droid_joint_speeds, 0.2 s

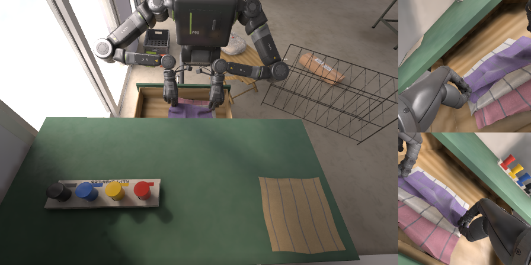R joints 56 53 -88 139 13 -83 86, 344 -149 741, 1 2 -100, 100 7 1, 0, tips 14 35 123, 24 45 124, 6 48 124, -10 43 55, -22 42 51. L joints 56 32 -86 130 14 -95 86, 363 53 741, 1 -2 -100, -100 7 -1, 0, tips 15 -38 123, 24 -45 124, 6 -47 123, -10 -43 56, -22 -42 50. Torso joints 219. Base. Camera 1052 -80 1529, -55 6 -83, 3 100 6

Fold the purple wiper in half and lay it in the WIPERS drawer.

[-0.02, 0.02, -0.01, 0.03, -0.02, -0.01, 0.01, 1.00, 0.000, 0.000, 0.000, 0.000, 0.000, 0.000, 0.000, 0.000, 0.000, 0.000, 0.000, 0.000, 0.000, 0.000, 0.000, -0.02, -0.01, -0.01, 0.02, -0.03, -0.02, 0.01, 1.00, 0.000, 0.000, 0.000, 0.000, 0.000, 0.000, 0.000, 0.000, 0.000, 0.000, 0.000, 0.000, 0.000, 0.000, 0.000, 0.000, 0.000, 0.000, 0.00]
